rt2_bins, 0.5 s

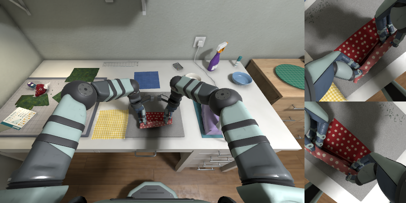R 488 -76 162, -76 22 -61, 63 1 -78, 13, tips 11 19 105, 18 45 106, 3 44 107, -11 39 103. L 479 42 168, -76 -24 -60, -62 -1 78, 0, tips 13 -31 104, 17 -41 105, 4 -38 105, -11 -38 102. Base. Head 0 52. Camera 131 0 812, 61 0 -79, 0 -100 0

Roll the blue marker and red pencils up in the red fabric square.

0 134 128 124 128 143 128 254 128 128 128 128 128 128 128 128 128 128 128 128 133 129 124 128 143 128 254 128 128 128 128 128 128 128 128 128 128 128 128 128 128 128 128 128
